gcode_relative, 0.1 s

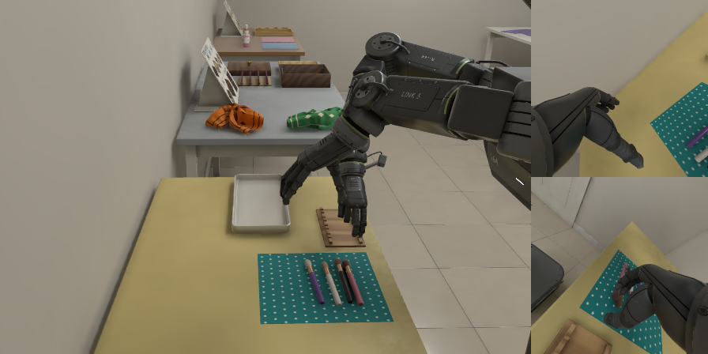R 395 -117 77, 1 -1 -100, 4 100 -1, 40, tips 13 13 105, 20 66 105, 5 66 105, -8 34 55, -18 33 50. L 525 122 270, 0 0 -100, -100 0 0, 81, tips 13 10 103, 18 -89 104, 3 -89 105, -11 -90 102, -24 -88 86. Base. Camera 635 969 663, -3 -92 -39, -100 3 1

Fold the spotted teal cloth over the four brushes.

T1 G91 G1 X0.0 Y0.0 Z0.0 A0.0 B0.0 C0.0 S39.5
